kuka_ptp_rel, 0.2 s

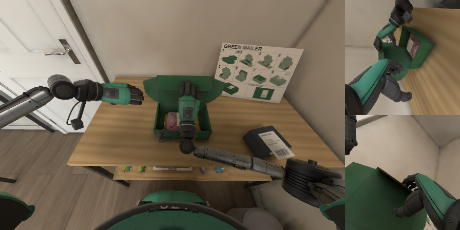R joints 38 33 -77 112 -76 -78 98, 506 -41 194, 97 -4 -23, 23 -1 97, 75, tips 15 3 124, 21 94 125, 4 94 125, -13 92 122, -27 87 110. L joints 31 72 -31 125 83 -44 -66, 479 188 174, 65 -1 -76, 2 100 0, 68, tips 15 -5 124, 21 -89 126, 4 -88 125, -13 -89 122, -28 -90 109. Torso joints 270. Base. Head 1 45. Camera 121 1 519, 63 1 -77, 1 -100 0

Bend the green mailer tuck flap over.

R: PTP_REL {A1 -0.66, A2 0.68, A3 1.27, A4 2.72, A5 5.24, A6 1.29, A7 -3.15}
R: GRIP(60.8)
R: SET_index({index_x 0.1, index_y -1.1, index_z -0.4})
R: SET_middle({middle_x 0.0, middle_y -1.3, middle_z -0.1})
R: SET_little({little_x 0.1, little_y 4.0, little_z -0.7})
L: GRIP(68.6)
